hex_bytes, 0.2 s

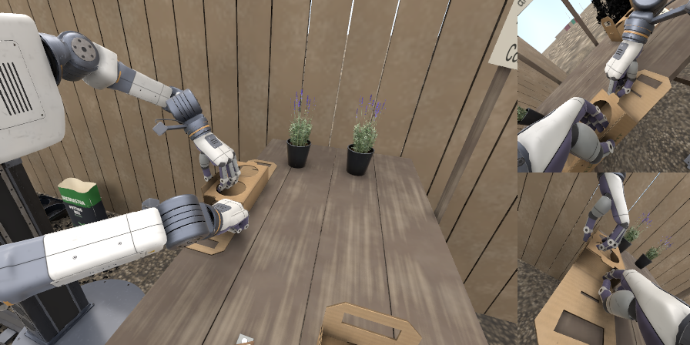R -64 429 470, 12 96 26, 41 -28 87, 0, tips 32 78 95, 29 110 121, 5 40 64, -10 38 59, -22 37 54. L -105 370 594, 1 100 0, -86 0 52, 20, tips 16 -27 124, 21 -60 124, 4 -62 124, -12 -72 121, -27 -60 109. Base. Camera 1241, 1 48 87, 100 -2 0

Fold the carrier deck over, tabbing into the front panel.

800800800800800800FFF800800800800800800800800800800800800800800800800800800800800800FB980D7AA7D880082D7EA8008187F7800816800800800800800800800
